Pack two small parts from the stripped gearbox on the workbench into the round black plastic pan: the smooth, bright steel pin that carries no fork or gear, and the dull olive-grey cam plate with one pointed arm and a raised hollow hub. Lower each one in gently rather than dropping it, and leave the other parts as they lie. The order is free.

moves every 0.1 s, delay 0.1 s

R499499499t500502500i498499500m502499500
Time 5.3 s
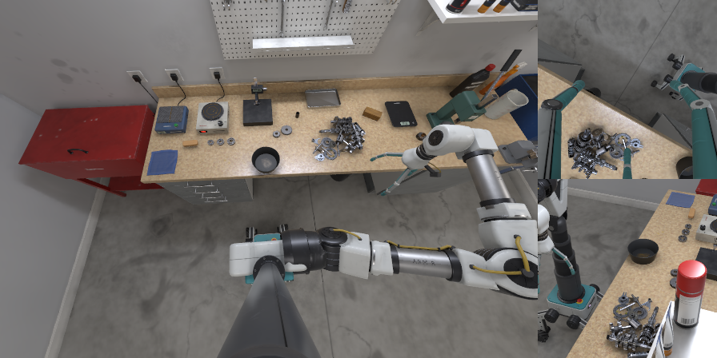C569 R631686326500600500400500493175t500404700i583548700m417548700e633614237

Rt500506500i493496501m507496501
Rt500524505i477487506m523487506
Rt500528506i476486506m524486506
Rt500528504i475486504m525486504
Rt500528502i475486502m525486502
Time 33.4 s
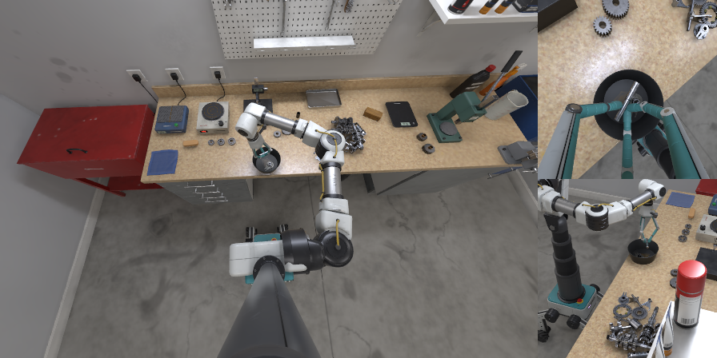C569 R490728375524597506542495410005t500483698i504502699m496502699e558655344

hold
hold
hold
R499508499
R499519499
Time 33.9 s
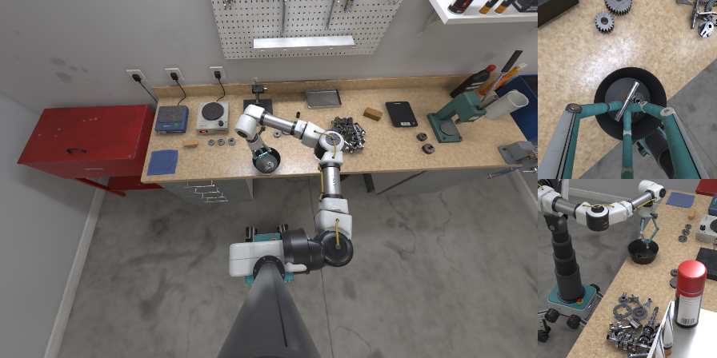C569 R490729375524597506543495410005t500483698i504502699m496502699e558655344

R499531499500499499500
R499537500
R499535499
R499529500
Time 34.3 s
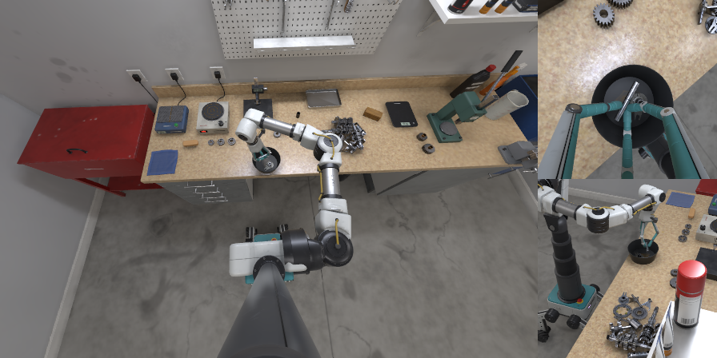C569 R490738375524597506543495410005t500483698i504502699m496502699e556660344

R500522499
R499516499
R499513499
R499511499
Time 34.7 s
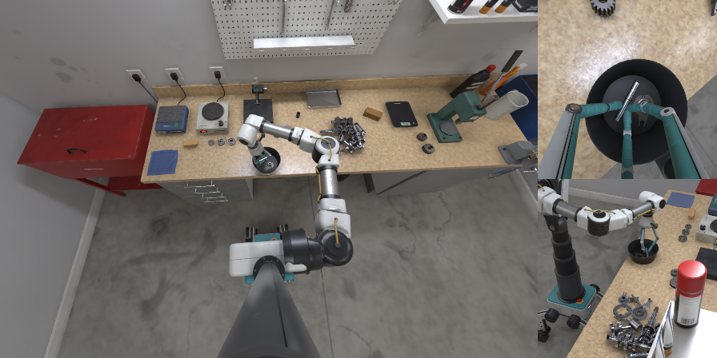C569 R490745375524597506543495410005t500483698i504502699m496502699e556664343

hold
hold
hold
R499499498
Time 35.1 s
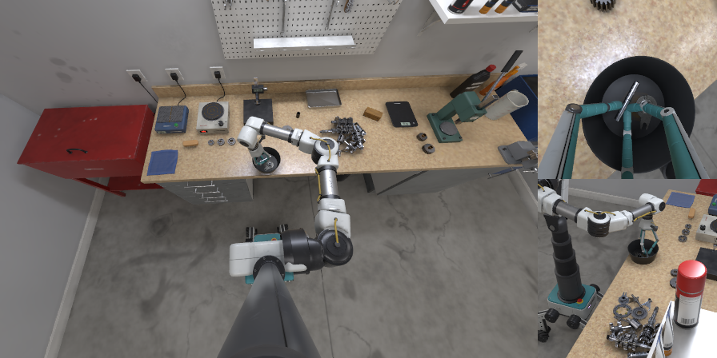C569 R490748375524597506544495410005t500483698i504502699m496502699e556665343

hold
hold
R499499499t500493503i504502501m496502501
Rt500491503
Rt500489503
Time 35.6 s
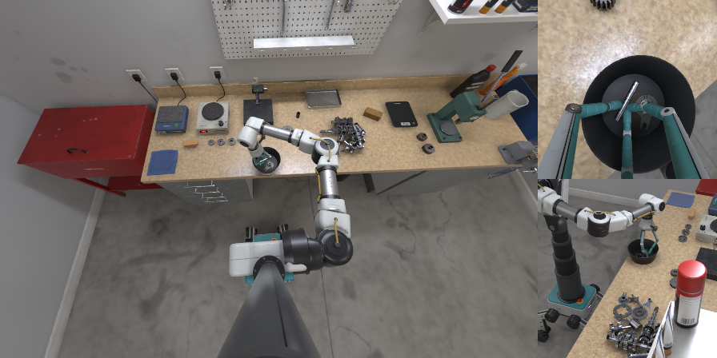C569 R490748375524597506543495410011t500478700i506503699m494503700e556665343

Rt500490501
Rt500494500
Rt500501499
Rt500508498
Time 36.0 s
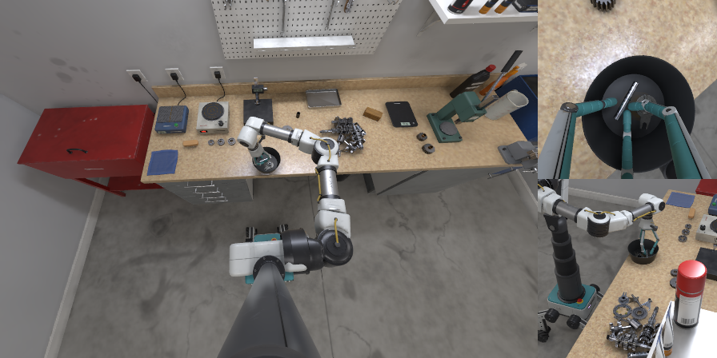C569 R490748375524597506544495410018t500471700i508504700m493504700e556665343

Rt500512497
Rt500510498m500501500
Rt500501501
Rt500496502m499502499
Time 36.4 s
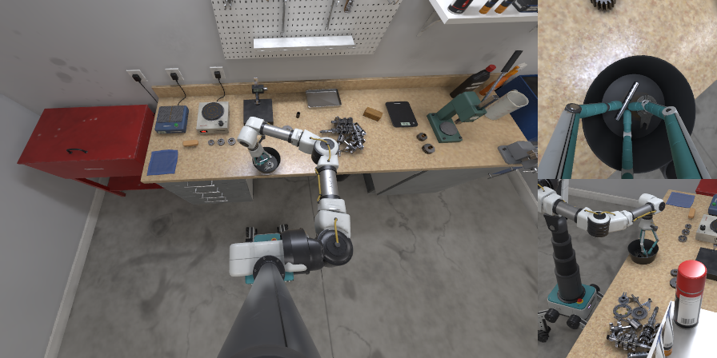C569 R490748375524597506544495410011t500482698i508504700m493505700e556665343

Rt500493502
Rt500496501m499500500
hold
R499498499t500505500i509505500m492504501
R499490499t500500499i513508500m487507500
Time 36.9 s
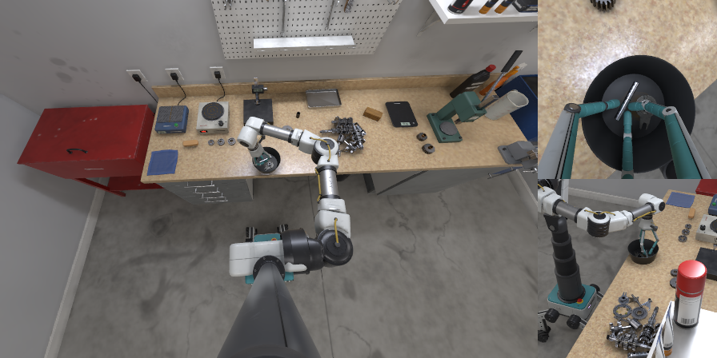C569 R490748375524597506544495410015t500477700i508504700m492505699e556665343

R499480499t500492499i516510500m483510500
R500468499499500503500t500487500i514508500m483509500
R501457499498500507500m491505500
R502446500497500511500
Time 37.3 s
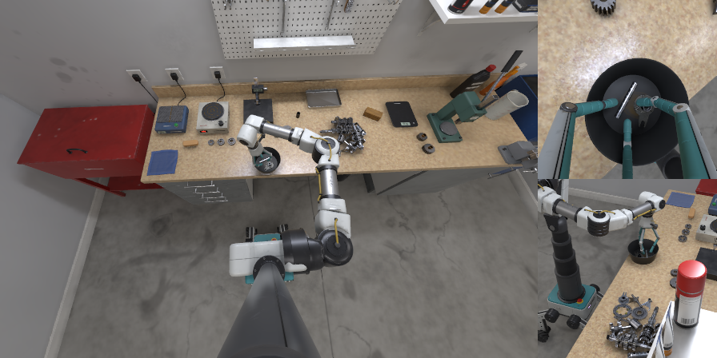C569 R490742375523597506544495410051t500468699i527515700m472516700e558661344

R503438500496500513500i501501500
R503436500496500514500m501500500
R502440499496500513500
R501451499497500511500
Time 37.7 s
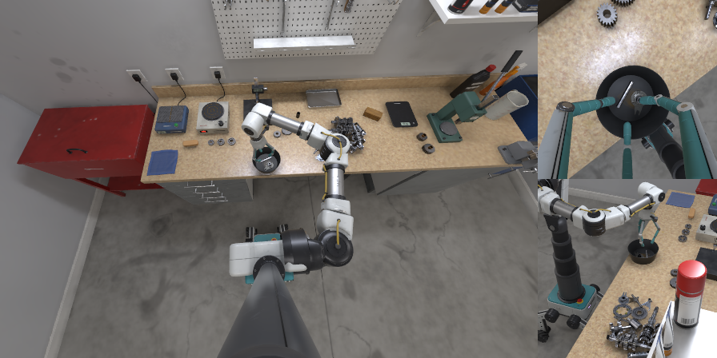C569 R490724375510600502544498410055t500467700i529517700m471517699e567655343

R500463499498500508500
R500477499499500505500
hold
hold
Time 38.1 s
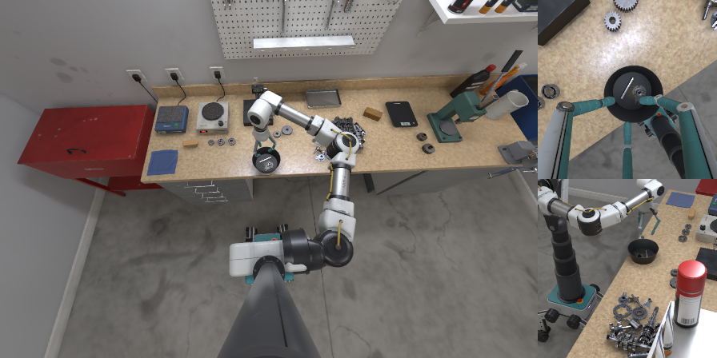C569 R489713375501600500544500410054t500467700i529517700m471517699e570653342

hold
R498498499
hold
hold
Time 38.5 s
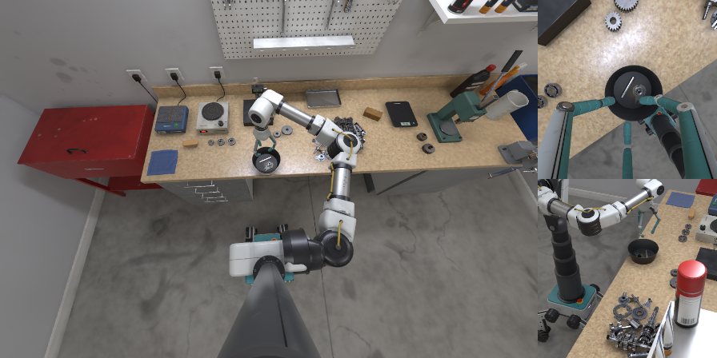C569 R489713375500600500544500410054t500467700i529517700m471517699e570652342

hold
hold
hold
hold
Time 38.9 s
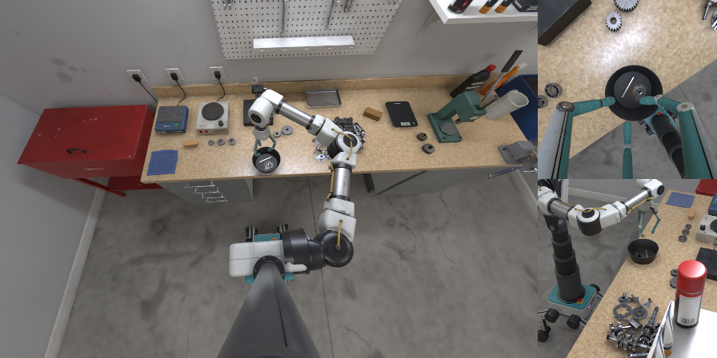C569 R489713375500600500544500410054t500467700i529517700m471517699e570652342

hold
hold
hold
hold
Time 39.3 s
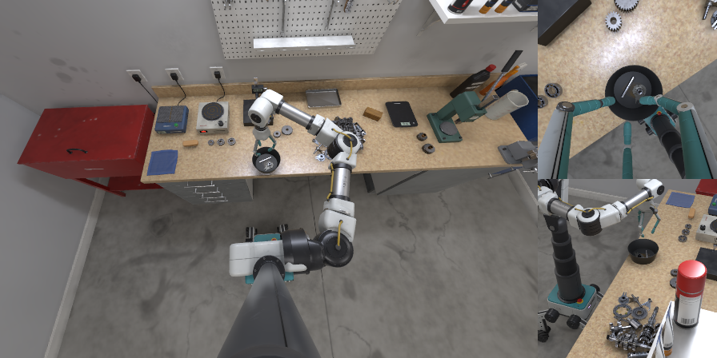C569 R489713375500600500544500410054t500467700i529517700m471517699e570652342

done
